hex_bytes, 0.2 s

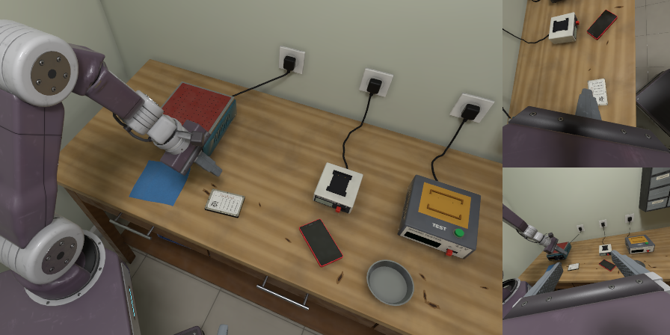R 15 511 82, 17 33 93, 98 4 -19, 110. L -99 726 518, 47 88 10, -51 36 -78, 0. Camera 888, -1 81 59, 100 1 0

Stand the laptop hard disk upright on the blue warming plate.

76C8078308008008000007CA83B88A800800800FF2
